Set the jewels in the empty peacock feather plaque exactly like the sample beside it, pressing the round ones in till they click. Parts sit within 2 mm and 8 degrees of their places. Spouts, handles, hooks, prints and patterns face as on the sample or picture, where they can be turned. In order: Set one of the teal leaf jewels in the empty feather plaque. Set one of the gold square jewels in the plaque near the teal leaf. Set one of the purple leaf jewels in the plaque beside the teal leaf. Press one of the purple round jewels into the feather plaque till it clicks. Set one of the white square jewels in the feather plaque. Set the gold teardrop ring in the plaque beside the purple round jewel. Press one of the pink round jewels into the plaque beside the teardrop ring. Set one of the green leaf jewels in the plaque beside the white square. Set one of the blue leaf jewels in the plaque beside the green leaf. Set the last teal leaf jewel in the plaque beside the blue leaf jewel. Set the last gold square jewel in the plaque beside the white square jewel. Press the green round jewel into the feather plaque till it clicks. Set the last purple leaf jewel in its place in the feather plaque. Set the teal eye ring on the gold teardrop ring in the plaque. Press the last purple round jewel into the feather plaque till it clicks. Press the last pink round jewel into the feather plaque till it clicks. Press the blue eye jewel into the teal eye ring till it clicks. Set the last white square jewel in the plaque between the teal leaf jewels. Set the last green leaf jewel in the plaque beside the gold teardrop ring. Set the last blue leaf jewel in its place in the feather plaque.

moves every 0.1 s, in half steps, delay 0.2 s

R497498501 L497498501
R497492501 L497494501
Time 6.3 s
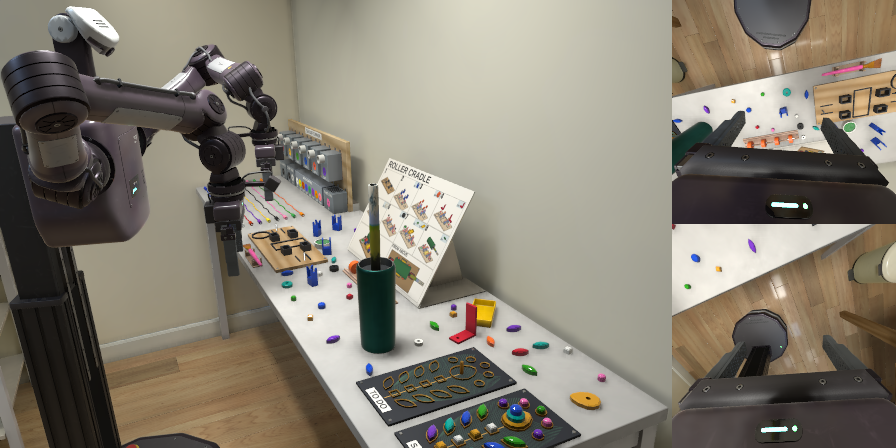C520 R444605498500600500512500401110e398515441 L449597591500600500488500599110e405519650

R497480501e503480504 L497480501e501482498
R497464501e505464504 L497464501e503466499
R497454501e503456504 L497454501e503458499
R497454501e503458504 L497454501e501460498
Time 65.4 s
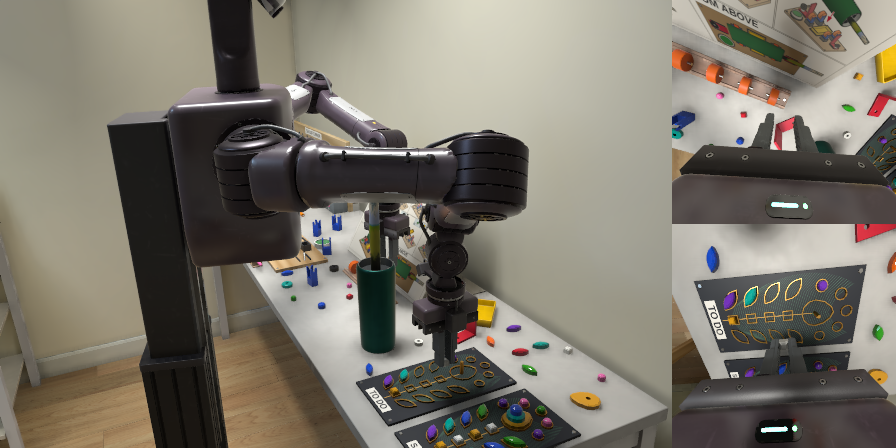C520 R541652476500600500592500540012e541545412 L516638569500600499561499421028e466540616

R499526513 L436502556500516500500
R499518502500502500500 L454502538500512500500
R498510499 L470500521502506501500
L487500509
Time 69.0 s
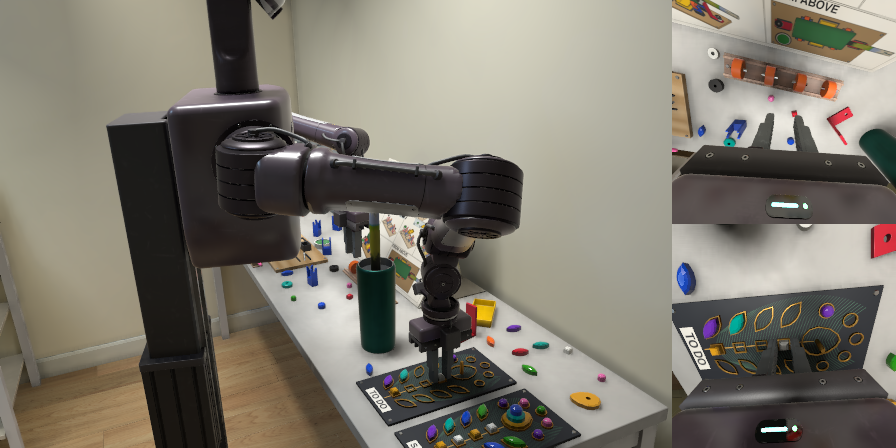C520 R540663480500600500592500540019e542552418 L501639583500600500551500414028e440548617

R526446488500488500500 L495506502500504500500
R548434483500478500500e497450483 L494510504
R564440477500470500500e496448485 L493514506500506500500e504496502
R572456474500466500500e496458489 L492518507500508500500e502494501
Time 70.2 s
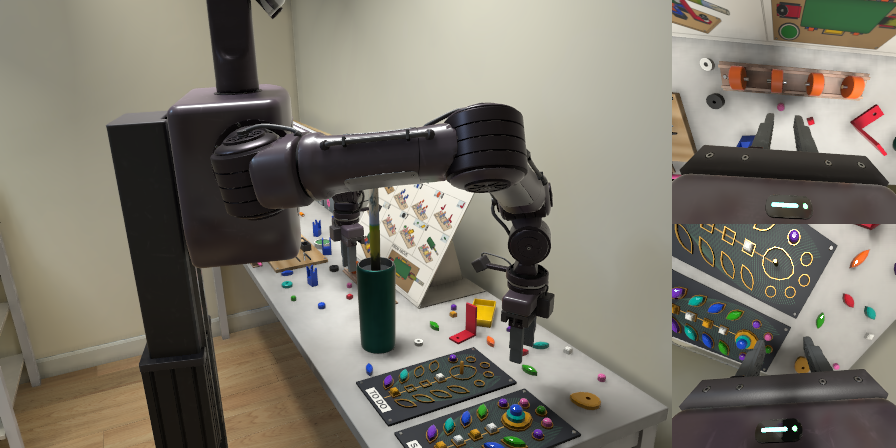C520 R580643468500600500551500586055e541536416 L498652588500600499537500407028e438548617

R574524473500464500500e511540538 L495518502501502498500e514498502
R572534474500466500500e511554547 L497514501
R561546478501470498500e508560550 L498512499
R546554482501476498500e506564554 L498508499500502500500
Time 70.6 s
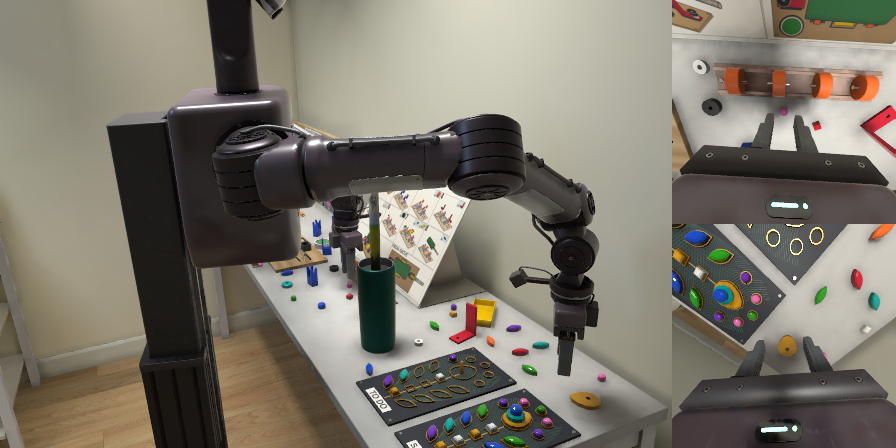C520 R597648463499600500528500596055e543543423 L497657589500600500535500406028e440548617

R526544488499486497500e502552543 L496504498
R509528495e499536526 L496502498
R499512497
R497504496500500500500
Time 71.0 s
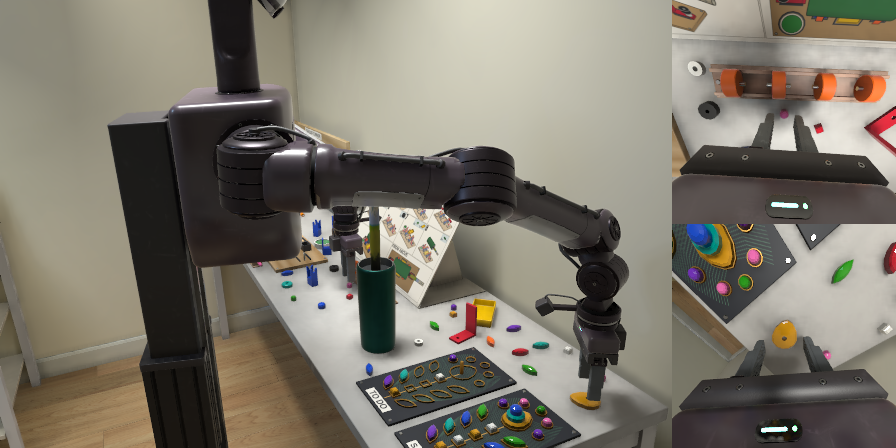C520 R604658461500600500516500599055e543553431 L497658589500600500534500406028e441548617

hold
hold
hold
hold
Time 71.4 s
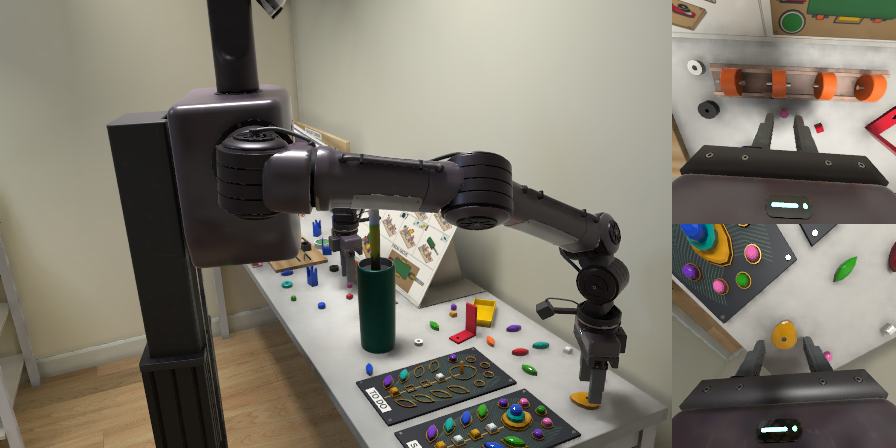C520 R604659460500600500516500599055e543554432 L497658589500600500535500406028e441548617

R496508498 L499508497
R496516498501502498500 L501516498
R496522498 L501520498
R497520496500502500460 L499518497502500501472
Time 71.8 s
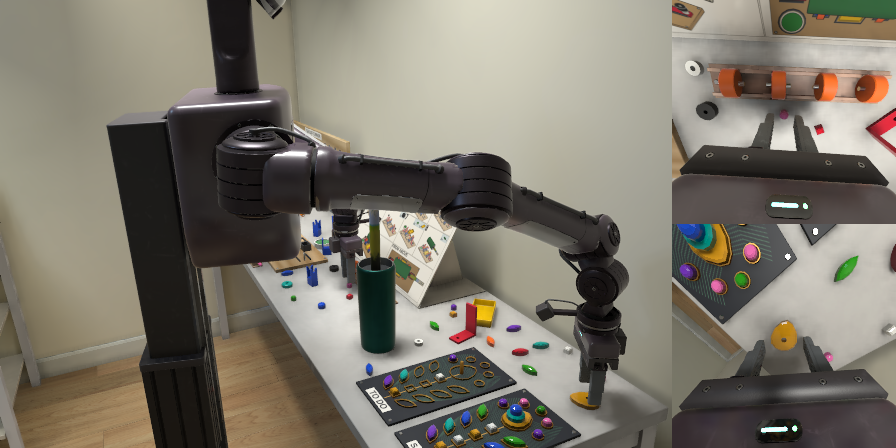C520 R604660461500600500517500599055e543555432 L497660589500600500535500406028e442548617

R496512498500500500460 L498512499
R496506498500500500460 L498506499
hold
R496498498500500500460
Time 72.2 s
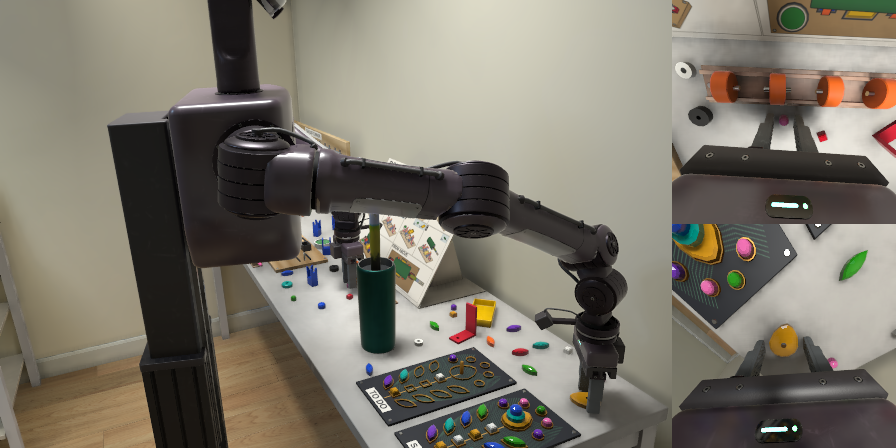C520 R604664461500600500517500598042e542558434 L497663589500600500535500406028e445548618

R497498496500500500490
R497498496500500500490
R496498498500500500490
hold
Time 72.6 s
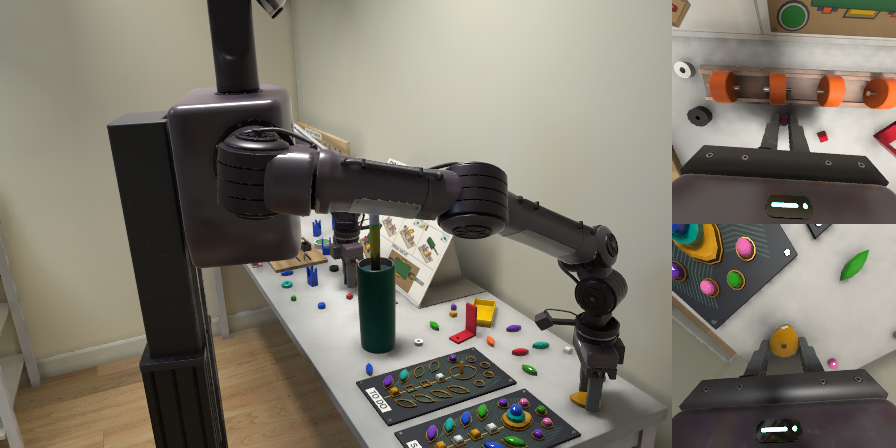C520 R604664461500600499517501598040e542558434 L497664589500600500535500406013e445548618

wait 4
R494482499503504499500 L499490497
R488464501503510499500 L500478496
R481454502500520500500 L504462486
R472454507499530502500 L511450476500502500500
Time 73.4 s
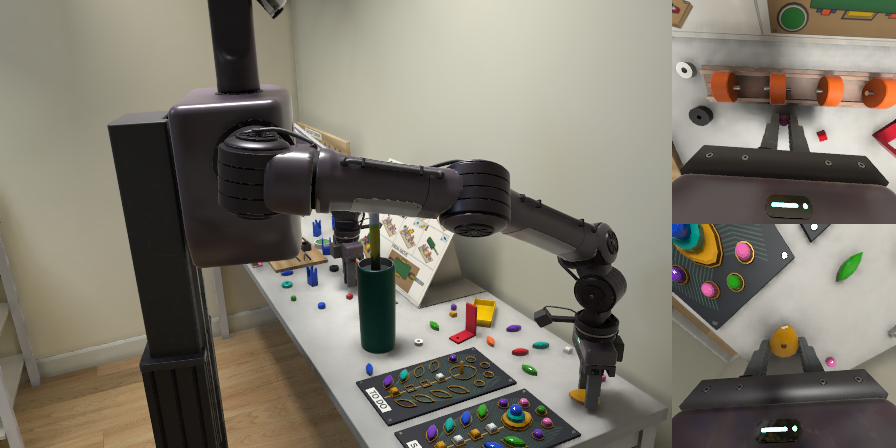C520 R603659461500600500523499597040e543555431 L498660588500600500535500406013e444548617

R469458510500534500500 L521448464
R468468512500536500500 L529454452500502500500
R470476512500538500500 L533460443500504500500
R470480512500536500500 L536466442500504500500
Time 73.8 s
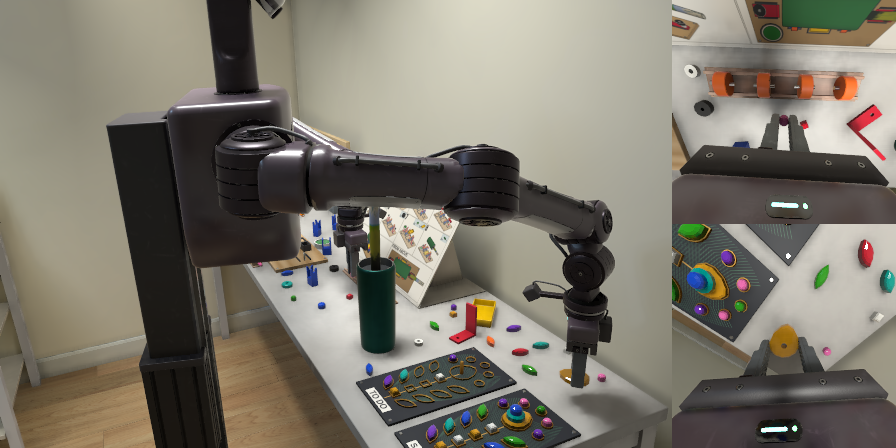C520 R597652463501600500544500590040e543550423 L502651581500600500534500406013e447547618

R469482510500536500500 L537470440500504500500
R468486512502538501500 L536476437499504502500
R468490512502538501500 L537480435500504500500
R468492512499536502500 L539482435500504500500
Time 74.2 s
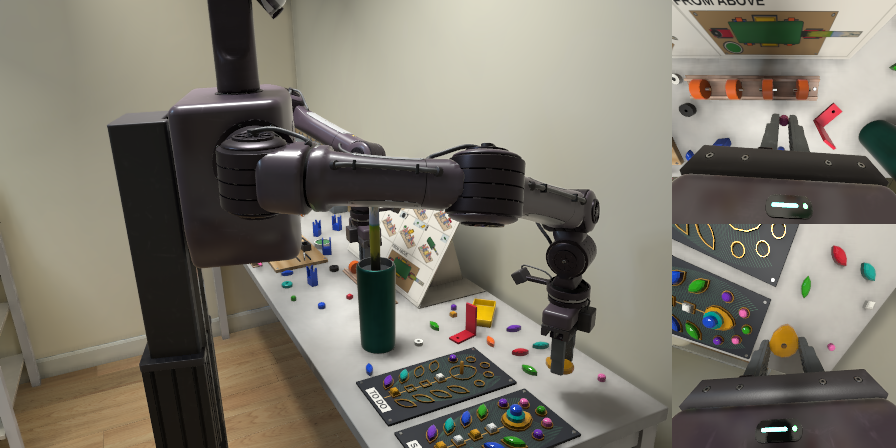C520 R591648466501600500568499573040e542549418 L511645569500600500531500405013e463546617

R468492512499536502500e500498500 L539484436500504500500
R470492512500538500500e501502498 L539484436498504499500
R470492512500538500500e496504494 L539486435498504499500
R468494512500536500500e499502497 L539488435500504500500
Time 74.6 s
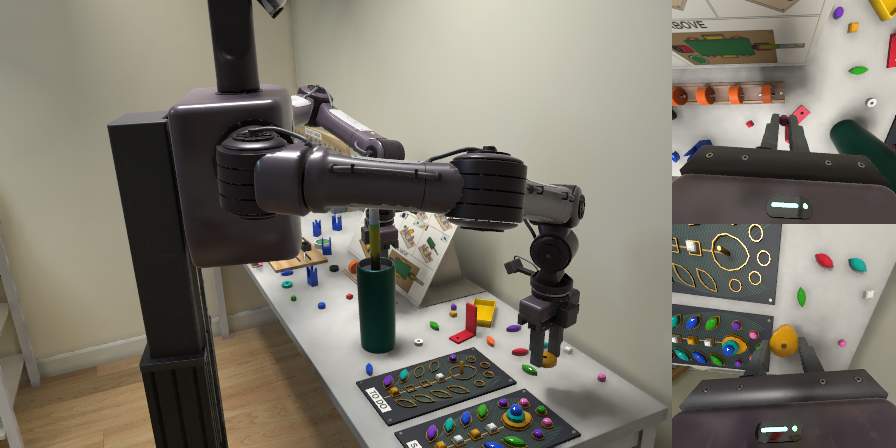C520 R585646469500600500586500551040e542550415 L520641555500600500528500404013e482546612

R468494512500536500500e503492504 L538490438500504500500
R468494512500536500500e500496500 L536490442501504498500e566490454
R469492514502538501500e500498500 L530492450501504498500e557478454
R467494513502538501500e502494505 L523494460e540486461
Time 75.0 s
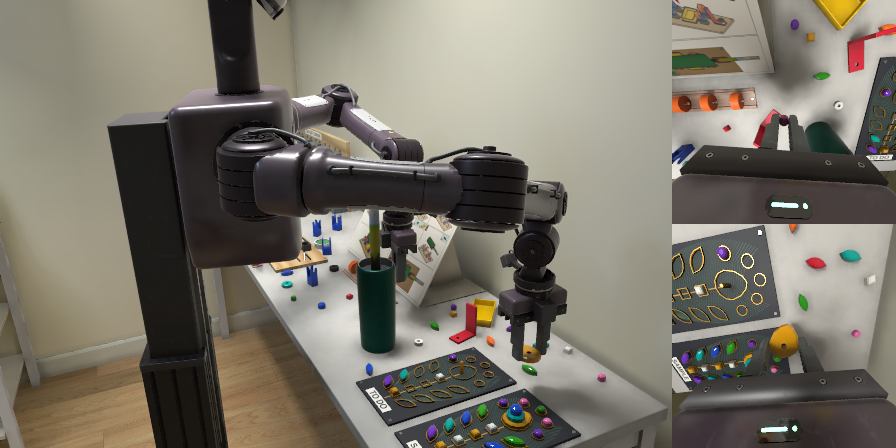C520 R577645473500600500597500522040e541549414 L530639540500600500524500403013e497544603

R469494514500536500500e502494505 L515496474498502499500e524496478
R469494514500536500500e502500505 L508498484
R467496513500538500500e501510503
R470498512500538500500 L499498497500500500500
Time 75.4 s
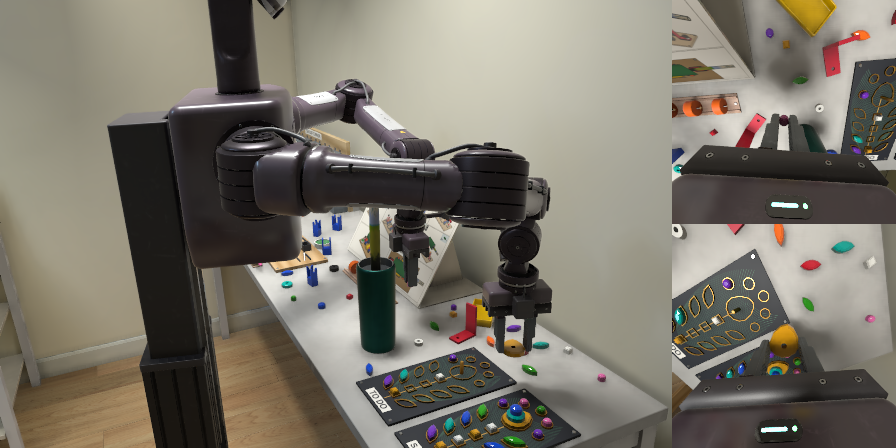C520 R571644475500600500600500494040e541548414 L534639535500600500523500403013e504542597

R470500512500536500500
R470500512500536500500e504500511
R468502512500538500500e505492513
R469502514500538500500e501500507
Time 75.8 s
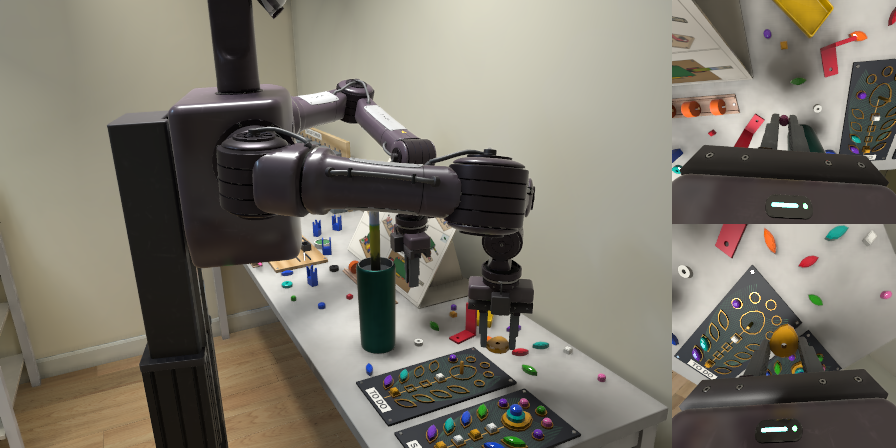C520 R564645478500600500594500466040e541549414 L534639535500600500523500403013e504542597

R469506514500536500500e501510507
R467510513500536500500
R468510512500536500500
R470512512500536500500e502508514
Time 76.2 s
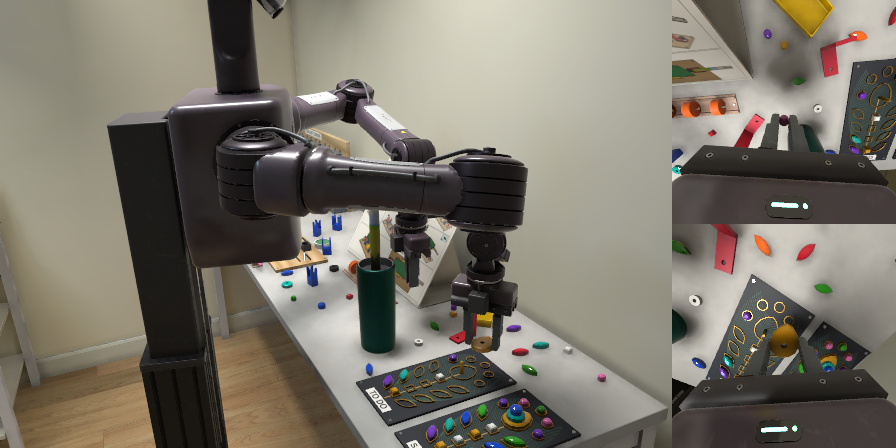C520 R559646481500600500583500444040e541551415 L533639535500600500523500403013e504542597

R472520513500534500500e503504517
R475524510500530500500e502508514
R481526507502522501500e500516509
R490522502502512501500
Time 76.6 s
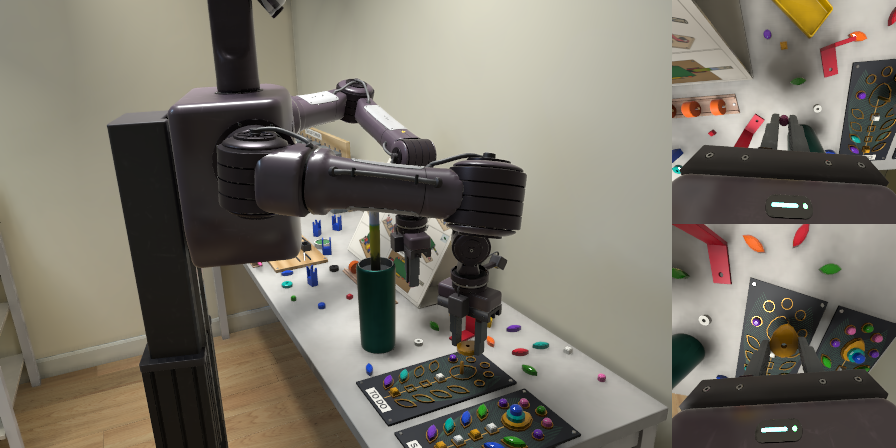C520 R553650484500600499566500425040e542553417 L533639535500600500523500403013e504542597

R494514499500504500500
hold
hold
hold
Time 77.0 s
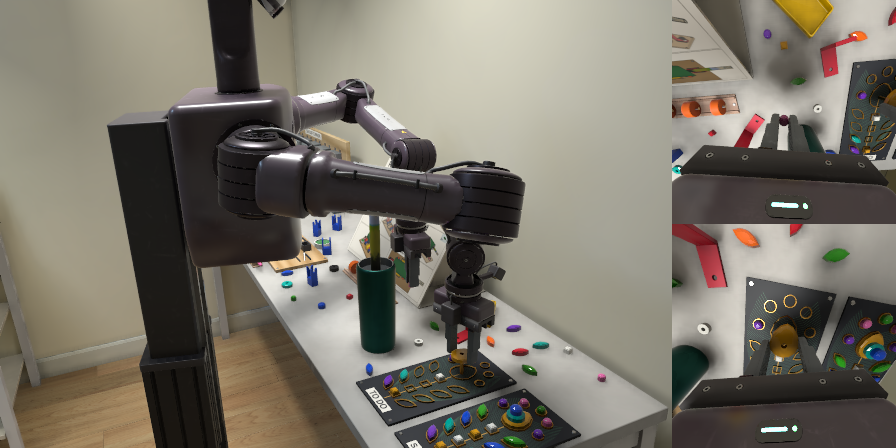C520 R552654484500600500562500421040e542555418 L534639535500600500523500403013e504542597

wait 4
R499506497
R501514498
R498522499500502500500
R498526499
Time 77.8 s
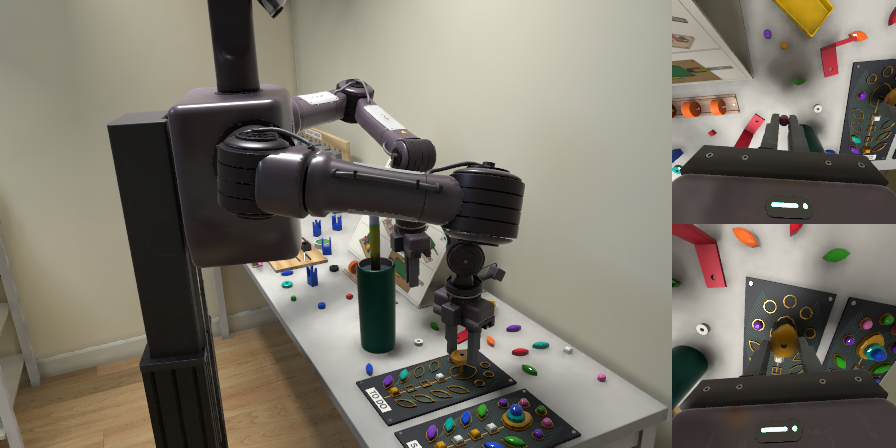C520 R552656484500600500562500421040e541555418 L533638535500600500523500403013e504542597

R498528499
R498526499
R498520499
R498512499
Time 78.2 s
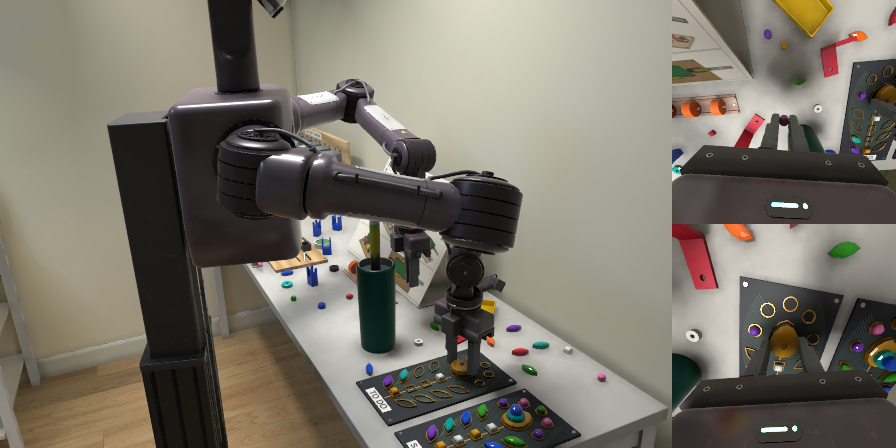C520 R552661484499600500561500421040e541559419 L534639535500600500523500403013e504542597

hold
hold
hold
R499502497501500498510
R499500497501500498507
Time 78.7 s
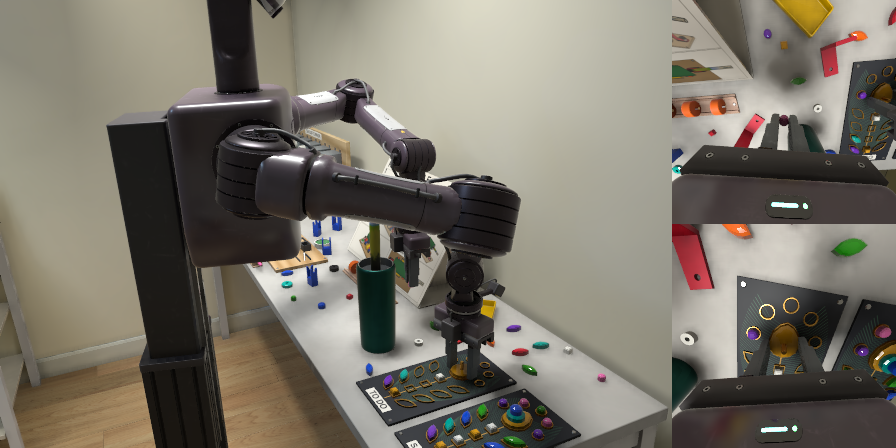C520 R552663484499600500561500421040e541560420 L533638535500600500523500403013e504542597

hold
hold
R496498498
hold
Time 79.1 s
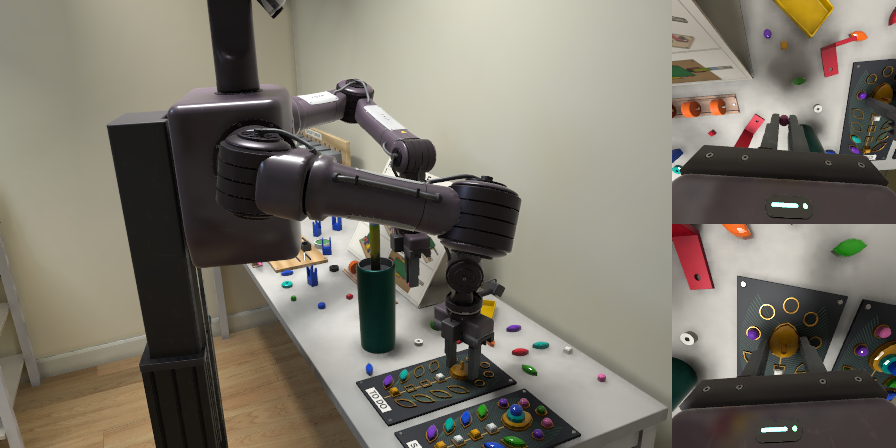C520 R552663484500600500561500421050e541560419 L533639535500600500523500403013e504542597

R498498499
hold
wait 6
R499482497 L502500490
R502464492500496500482 L510500478502502501500
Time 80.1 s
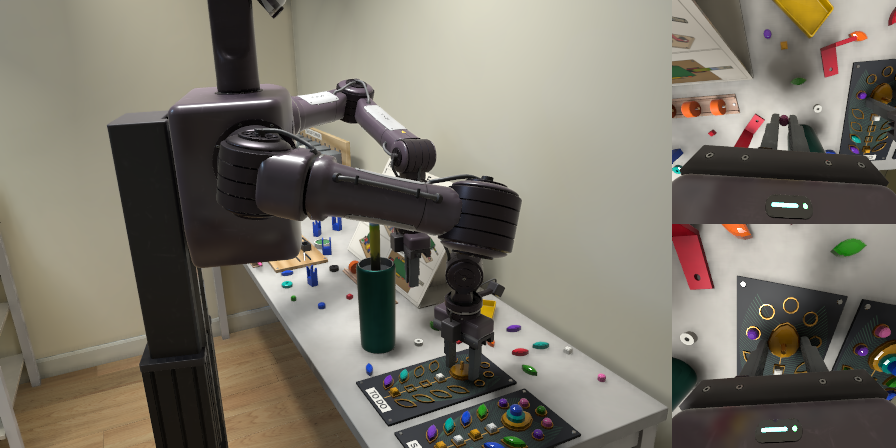C520 R552663484500600500561500421047e541560419 L533638535500600500523500403013e504542597

R511446472500488500500 L521502459
R520436448500480500500e496450456 L531506444500504500500
R528442427500472500500 L538510434
R532452413500466500500 L539512430501504498500
